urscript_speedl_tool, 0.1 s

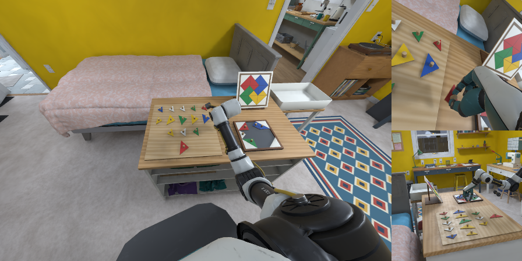R 160 561 553, -6 100 0, 20 1 98, 2, tips 15 34 125, 16 58 125, 6 44 72, -10 41 64, -22 40 57. Base. Camera 636, 2 76 65, 100 -3 0

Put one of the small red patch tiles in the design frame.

speedl(in_tool([-0.170, 0.027, -0.007, 0.06, -0.03, -1.38]), a=5)
rq_move(255)
set_thumb([0.000, 0.000, 0.000])
set_index([0.000, 0.000, 0.000])
set_middle([0.000, 0.000, 0.000])
set_ring([0.000, 0.000, 0.000])
set_little([0.000, 0.000, 0.000])
set_base([0.000, 0.000, 0.00])
